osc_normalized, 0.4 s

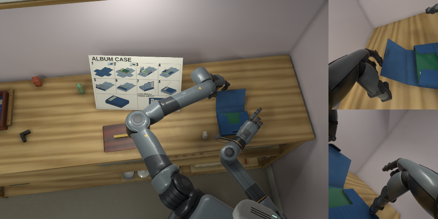R 588 91 871, 80 -17 -58, 56 -11 82, 70, tips 17 -12 122, 29 105 124, 6 43 75, -13 40 67. L 625 307 859, -13 -14 -98, -94 33 8, 28, tips 17 -16 108, 27 -77 109, 6 -44 75, -13 -40 67. Base. Camera -55 186 2209, 32 20 -93, 53 -85 0

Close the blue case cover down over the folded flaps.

[-0.001, -0.003, 0.001, 0.000, 0.000, 0.000, -0.70, 0.001, 0.001, 0.006, 0.000, 0.000, 0.000, 0.000, 0.000, 0.000, 0.000, 0.000, 0.000, -0.158, -0.113, 0.014, -0.145, -0.021, -0.324, 0.41, 0.000, 0.000, 0.000, 0.000, 0.000, 0.000, 0.000, 0.000, 0.000, 0.000, 0.000, 0.000, 0.000, 0.000, 0.000]
